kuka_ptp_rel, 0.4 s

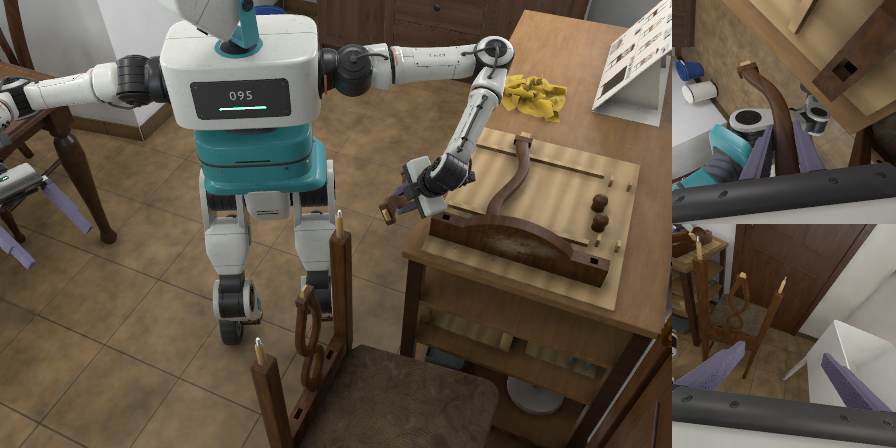R joints -40 75 56 112 -56 65 -64, 436 -346 1035, 52 67 -53, 85 -45 27, 128. L joints 59 95 -80 124 111 -90 -42, 170 348 838, -50 -30 -81, 76 29 -58, 30. Torso joints 315. Base. Camera 1215 184 1880, -69 0 -73, 3 100 -3

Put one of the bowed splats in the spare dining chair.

L: PTP_REL {A1 -0.45, A2 -11.92, A3 1.80, A4 -10.53, A5 3.63, A6 6.40, A7 -11.21}
L: GRIP(0.0)
